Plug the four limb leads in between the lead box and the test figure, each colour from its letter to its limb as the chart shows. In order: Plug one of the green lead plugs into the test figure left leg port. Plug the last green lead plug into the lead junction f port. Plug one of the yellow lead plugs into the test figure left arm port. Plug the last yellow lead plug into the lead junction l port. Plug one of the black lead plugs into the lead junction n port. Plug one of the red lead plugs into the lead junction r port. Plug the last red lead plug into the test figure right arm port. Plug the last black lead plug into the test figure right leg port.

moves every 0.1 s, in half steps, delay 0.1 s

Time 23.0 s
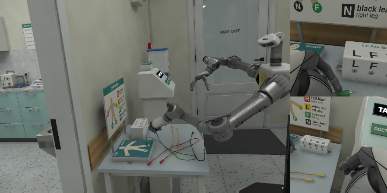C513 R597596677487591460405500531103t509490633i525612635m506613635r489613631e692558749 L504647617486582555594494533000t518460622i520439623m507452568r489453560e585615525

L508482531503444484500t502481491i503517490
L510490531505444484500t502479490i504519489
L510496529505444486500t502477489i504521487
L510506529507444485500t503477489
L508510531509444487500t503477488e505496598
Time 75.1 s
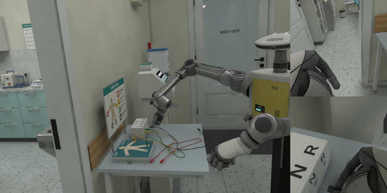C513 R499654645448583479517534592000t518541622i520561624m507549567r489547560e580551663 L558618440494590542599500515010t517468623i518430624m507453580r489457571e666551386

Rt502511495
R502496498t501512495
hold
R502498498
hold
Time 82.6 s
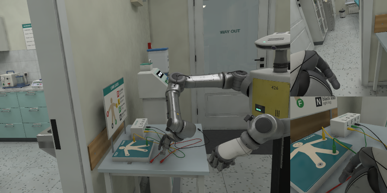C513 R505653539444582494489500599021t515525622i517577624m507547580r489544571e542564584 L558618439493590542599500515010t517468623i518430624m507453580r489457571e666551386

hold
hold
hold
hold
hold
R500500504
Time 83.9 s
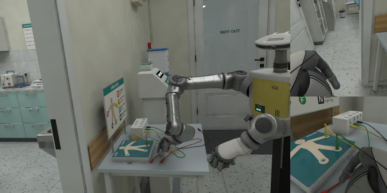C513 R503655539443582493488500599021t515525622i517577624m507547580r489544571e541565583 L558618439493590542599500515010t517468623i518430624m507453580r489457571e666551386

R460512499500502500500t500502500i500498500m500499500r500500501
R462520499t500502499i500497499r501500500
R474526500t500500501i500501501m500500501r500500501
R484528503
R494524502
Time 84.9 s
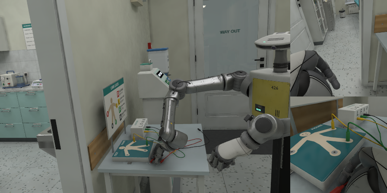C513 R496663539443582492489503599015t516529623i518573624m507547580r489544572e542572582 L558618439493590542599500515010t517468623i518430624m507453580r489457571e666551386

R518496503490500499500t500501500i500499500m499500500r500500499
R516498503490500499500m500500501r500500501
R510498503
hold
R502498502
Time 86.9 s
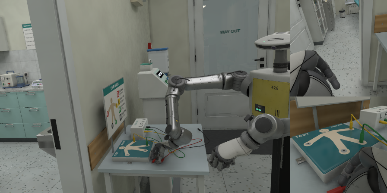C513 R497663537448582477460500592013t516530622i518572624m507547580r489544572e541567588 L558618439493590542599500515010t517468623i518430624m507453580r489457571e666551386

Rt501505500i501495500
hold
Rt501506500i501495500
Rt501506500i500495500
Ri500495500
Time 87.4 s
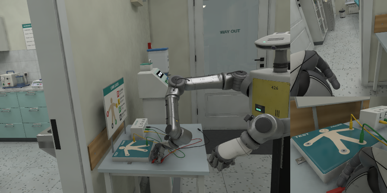C513 R497663537448582477460500592003t517537623i519566624m507547580r489544572e541567587 L558618439493590542599500515010t517468623i518430624m507453580r489457571e666551386

Rt501506500i500495500
Rt501505498i501495498
Rt501514494i502487493m500500497r500500497
Rt502522489i504479487
Rt502523489i504479487m500500496r500500497
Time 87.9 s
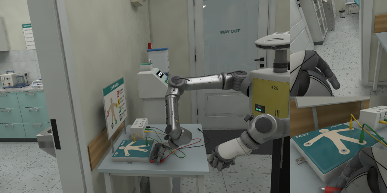C513 R497663537448582477460500592000t518541622i519562623m507547578r489544569e541567587 L558618439493590542599500515010t517468623i518430624m507453580r489457571e666551386

Rt503524488i505478487m500500497r500500497
R502500502t502521490i503480488m500500497r500500497
Rt501516493i502485492m500500497r500500497
R500502502t501510496i502490496m500500497r500501497
R500502502t501512495i502489495m500500497r500501497
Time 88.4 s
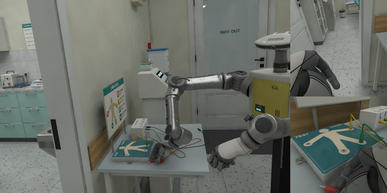C513 R497664537448582477460500592000t518541622i519562623m507547573r489544565e541567587 L558618439493590542599500515010t517468623i518430624m507453580r489457571e666551386

Rt501513494i502488494m500500497r500501497
Rt501516493i502485493m500500497r500501497
R500500502t502518492i503483491m500500497
R502496502t502520490i504481489m500501498r500501498
R502492502t502523489i504479488r500501499
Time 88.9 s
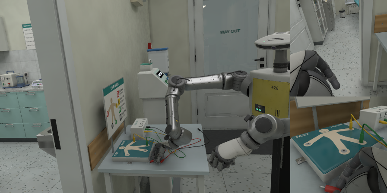C513 R497663537448582477460500592000t518541622i519562623m507547569r489546561e541567588 L558618439493590542599500515010t517468623i518430624m507453580r489457571e666551386

R500480502t503524488i505478487m500501499
R500468502t502524488
R502462502t502519491i503482490m500501499
R502464502t501514494i502488494m500501499r500501499
R500476502t501511495i502490495
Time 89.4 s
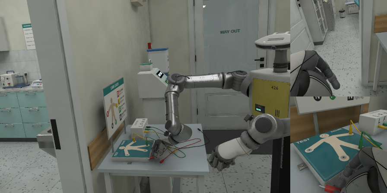C513 R497656537448582477460500592000t518541623i519562623m507549567r489547560e542562589 L558618439493590542599500515010t517468623i518430624m507453580r489457571e666551386

Rt501511495
Rt501511495
Rt501512495r500500501
Rt501512495
Rt501512494i502489494m500499501
Rt501513494
R502500502t501514494i502488494
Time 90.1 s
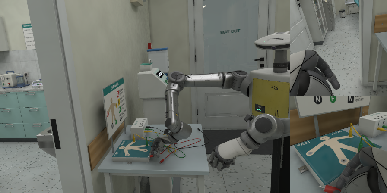C513 R497655537448582477460500592000t518541622i519562623m507548568r489547560e542562590 L558618439493590542599500515010t517468623i518430624m507453580r489457571e666551386

R504514498t501514494i502487494
R508526495500498500500t501515493i502487493
R508532493t501515493
R508526493498498502500t501516492i503486492e499520480
R506520496t501516492
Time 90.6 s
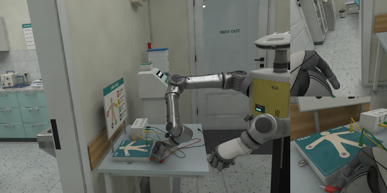C513 R498661536448582477459500591000t518541623i519562623m507548568r489547560e541566587 L558618439494590542599500515010t517468623i518430624m507453580r489457571e666551386

R504512500t501512495i502489495
R502506502t500504498i500496498
Rt500499500i499500500
Ri500501500
Rt500499500i500501500
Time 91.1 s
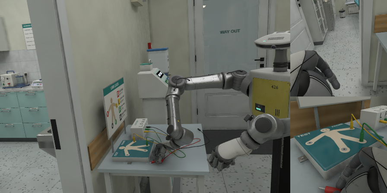C513 R498663535447582476459500591000t518540623i519563624m507548568r489547560e541567586 L558618439493590542599500515010t517468623i518430624m507453580r489457571e666550386

Rt500499500i500501500
Rt500497500i500503500
Rt499492500i499507500m500499504r500498503
Rt499494500m500499507r500499505
Ri499503500m500498508r500499506
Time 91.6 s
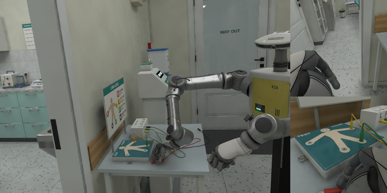C513 R498663535447582476459500591008t517534623i518569624m507547571r489546563e541567586 L558618439493590542599500515010t517468623i518430624m507453580r489457571e666550386

Ri500499500m500500507r500499506
Rm500500505r500499505
Ri500499500r500498504
R498498500m499500502
R496500498r500499502
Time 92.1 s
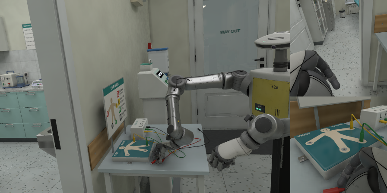C513 R498663535447582476459500591008t517533623i518568624m507547579r489544570e541567586 L558618439493590542599500515010t517468623i518430624m507453580r489457571e666550386

R494500498
R494498498
R496498500
R500498502500500500500
hold
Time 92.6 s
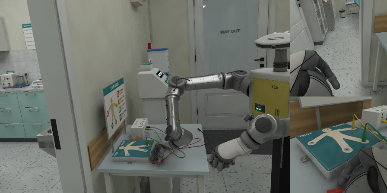C513 R497663535447582476459500591008t517533623i518568624m506547580r489543572e541567585 L558618439493590542599500515010t517468623i518430624m507453580r489457571e666550386

hold
Rt500503500i500498500
R500500502t501506500i501495500
R500500502500502500500
R502500502t501506500i500495500
R502500502t501506500i500495500
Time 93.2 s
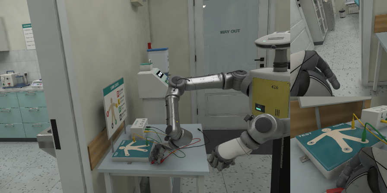C513 R497664535447582477460500592001t518538623i519565624m506547580r489543572e541567585 L558618439493590542599500515010t517468623i518430624m507453580r489457571e666550386

Rt500505498i500495498
Rt501514494i502486493m500501498r500500497
Rt502522488i504479486m501500496
R500496502t503524488i505478486r500500497
R502488502t503524488i505478487m500500497r500500497
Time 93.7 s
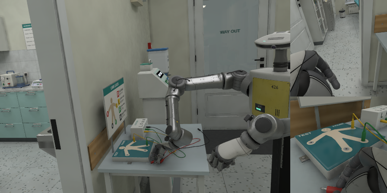C513 R497664535447582477460500592000t518541622i520562622m507547576r489544569e541567585 L558618439494590542599500515010t517468623i518430624m507453580r489457571e666550386

R502478502t503524488m500500497r500500497
R502468502t502522489i504480489m500500497r500500497
R500464502t501517492i503485492m500500497r500501497
R500464502t502517492i503485493m500500497r500501497
R500476502t502518492m500500497r500501497
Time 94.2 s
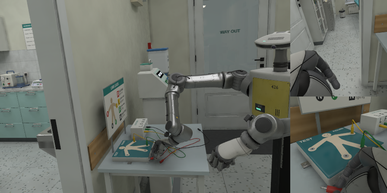C513 R497656535447582477460500592000t518541622i520561623m507547572r489544564e542562587 L558618439493590542599500515010t517468623i518430624m507453580r489457571e666550386

Rt501518492m500500497r500501497
Rt502518492i501485492m500501498
Rt501513494i499489494m500501498r500501498
R502498502t501511495i498490495m500501499r500501499
Rt501511495m500501499r500501499
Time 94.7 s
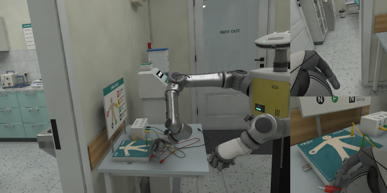C513 R497655535447582477460500592000t518541622i520561623m507548568r489546560e542562587 L558618439493590542599500515010t517468623i518430624m507453580r489457571e666550386

Rt501511495i500491495
hold
R502496504
R503476520
R505454542498504498500
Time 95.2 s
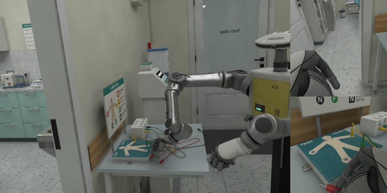C513 R497653536447582477460500592000t518541622i519562623m507549568r489546560e542560589 L558618439494590542599500515010t517468623i518430624m507453580r489457571e666550386

R509446572496506496500
R513450595496506496500t501512495i502489495
R514456611498508496500t502515493i503487493
R513462615498508496500t502517492i503485492
R513470617496510496500t502519490i503482490
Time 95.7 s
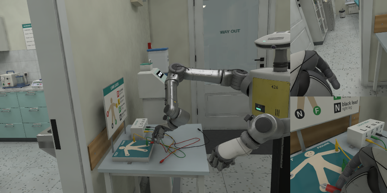C513 R500641560448583478465504594000t518542622i520562623m507549568r489546560e546549613 L558618439493590542599500515010t517468623i518430624m507453580r489457571e666550386

R515476619496510496500t502522489i503480488e544472601
R515480619496512496500t502521490i503481489e549474599
R515486619494514494500t502517492i502485492e553482596
R515492621494516494500t502516493i502486493
R517498621492516495500t501511495i499490495
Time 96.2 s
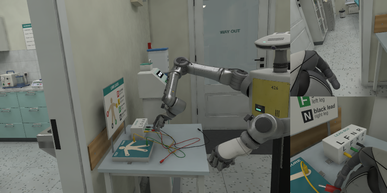C513 R504637591449583479476510597000t518542622i526561623m507549568r489546560e560543640 L558618439493590542599500515010t517468623i518430624m507453580r489457571e666551386

R517504621492516495500t501511495
R517510619491518493500t502511495
R515516619489520493500t502511495i501491495
R515522617488520495500
R515528617488522495500t502513494i501490495
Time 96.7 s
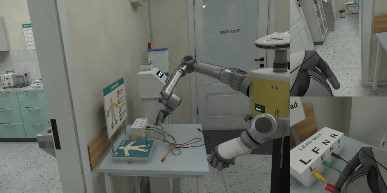C513 R508641622450584479493521598000t518541622i520562623m507549568r489546560e579544660 L558618440493590542599500515010t517468623i518430624m507453580r489457571e666551386

R511530616488522495500t502512495
R506532610488522495500t502514494i502488494
R498534602488520497500t503516492i503486493
R486534587490518499500t503519491i503484491e504504504
R479530568492514499500t503521489i503482489
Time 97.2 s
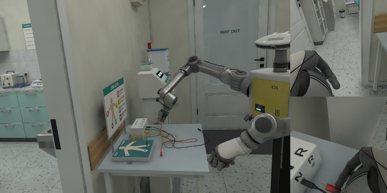C513 R508651650449584479513531594000t518542622i522561623m507549568r489546560e587546667 L558618440493590542599500515010t517468623i518430624m507453580r489457571e666551386

R471520542494508498500t503523488i502479487
R472514526498506500500t503524487i501478486
R483506511t504524487i504479487
Rt503524487
R502496500500500500500t503520491i503483491
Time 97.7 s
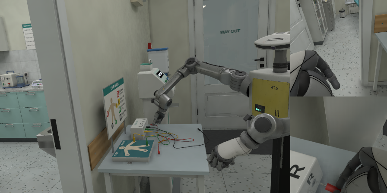C513 R502655656449583479517534593000t518541622i519561623m507549568r489546560e584548665 L558618440494590542599500515010t517468623i518430624m507453580r489457571e666551386

Rt502514493i502489494m500501499r500501499
Rt502511495i501491496
hold
Rr500500501
R504496498
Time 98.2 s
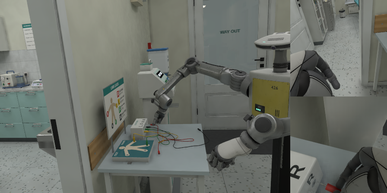C513 R502654656449583479517534592000t518541623i519561623m507549567r489547559e584548665 L558618440494590542599500515010t517468623i518430624m507453580r489457571e666551386

R504496496
hold
Rt502512495m500499501
hold
hold
R500498500
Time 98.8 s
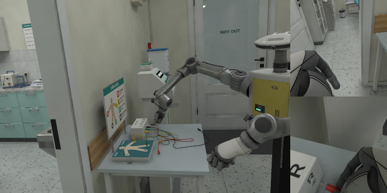C513 R502654656449583479517534592000t518541623i519562623m507549567r489547560e584548665 L558618440494590542599500515010t517468623i518430624m507453580r489457571e666551386

R496500498
R492500499
R490498501
R490496501
R492496501
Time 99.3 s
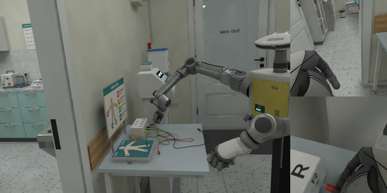C513 R500655656449583479517534592000t518541623i519562623m507549567r489547560e582548664 L558618440494590542599500515010t517468623i518430624m507453580r489457571e666551386

R494498502
R496496502
R496496502
Rt502514493i502489494r500499500
Rt502517492i503486493
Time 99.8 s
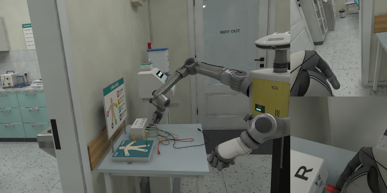C513 R499654657449583479517534592000t518541623i519562623m507549567r489547560e582549664 L558618440493590542599500515010t517468623i518430624m507453580r489457571e666551386

Rt502519490i503484491
Rt502516492i503486493
Rt502519491i501482490
R500494496t503521489i499480488
Rt503524488i501478486
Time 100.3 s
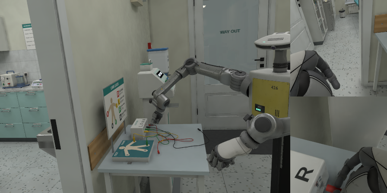C513 R498654657449583479517534592000t518542622i520562624m507549568r489546560e581549664 L558618440494590542599500515010t517468623i518430624m507453580r489457571e666551386

Rt503522489i503480488
Rt503520490i503482490
Rt503520489i503482489
Rt502515493i502487493m500501499r500501499
R500496500t502513494i501488494
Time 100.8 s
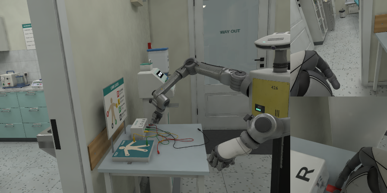C513 R498654657449583479517534592000t518542623i520562624m507549567r489547560e582549664 L558618440494590542599500515010t517468623i518430624m507453580r489457571e666551386

R498494500t502514494
R496494502t502511494i502491495
R492496505t502514493i502488494m500499501r500499501
R490496505t502516492i503486492
R490498503t502519491i503484491
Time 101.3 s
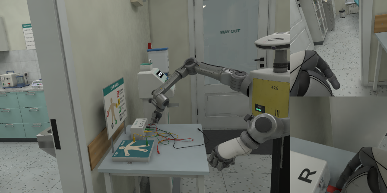C513 R497654657449583479517534592000t518541622i519562623m507549567r489547560e581549663 L558618440493590542599500515010t517468623i518430624m507453580r489457571e666551386

R490498501t503521489i504482489
R488498501t503523488i502479487
R488498499t503524487i501478486
R492498501t503525487
Rt504525487
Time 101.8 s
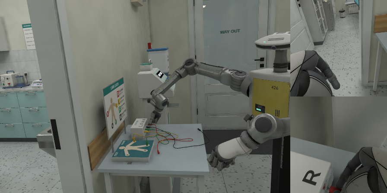C513 R495654658449583479517534592000t518541622i519562623m507548568r489546560e580549663 L558618440493590542599500515010t517468623i518430624m507453580r489457571e666551386

R494498500t504525487i505479487
Rt504525487
Rt504525487
Rt504525487
R494498500t504525487
R492498501t503525487
R490498501t503525487
Rt503525487
